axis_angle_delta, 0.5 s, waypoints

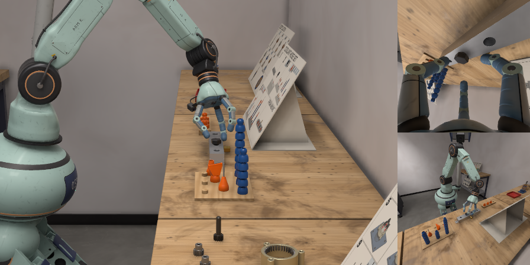R 478 -17 931, 20 -53 -82, 96 29 4, 66, tips 0 -39 147, 40 21 147, -34 20 146. Base. Camera 405 -1854 1410, 1 97 -25, 100 -1 0

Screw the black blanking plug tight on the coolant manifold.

position: -0.1 0.1 2.0; rotation: 0.06 0.71 0.70 19.3; gripper: 6.2; thumb: 0.0 0.0 0.0; index: -0.6 -0.2 -0.1; middle: 0.0 0.0 0.0
base: 0.0 0.0 0.0
